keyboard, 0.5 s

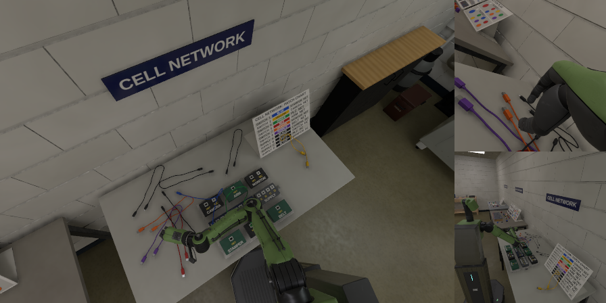R -272 1147 74, -44 88 18, -87 -47 18, 16, tips 15 25 124, 15 69 125, 6 43 74, -10 40 66. Base. Camera 2116, 2 91 42, 100 -2 0

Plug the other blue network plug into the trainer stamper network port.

> f7 w1
